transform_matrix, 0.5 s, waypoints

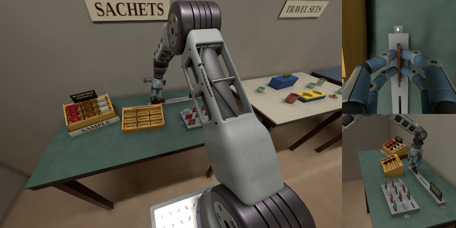R 970 95 71, 0 21 -98, 100 0 0, 5, tips 18 -10 146, 18 11 146, -18 10 147, -18 -10 146. Camera 306 168 527, 71 -20 -68, -27 -96 0
matrix: 0.001 1.000 -0.003 0.970 0.978 0.000 0.209 0.095 0.209 -0.003 -0.978 0.071; gripper: 0.005; thumb: 0.018 -0.010 0.146; index: 0.018 0.011 0.146; middle: -0.018 0.010 0.147; ring: -0.018 -0.010 0.146

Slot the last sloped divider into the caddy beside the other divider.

matrix: -0.004 1.000 0.001 0.970 0.978 0.004 0.207 0.095 0.207 0.002 -0.978 0.089; gripper: 0.000; thumb: 0.018 0.008 0.138; index: 0.018 -0.015 0.133; middle: -0.018 -0.015 0.133; ring: -0.018 0.015 0.133
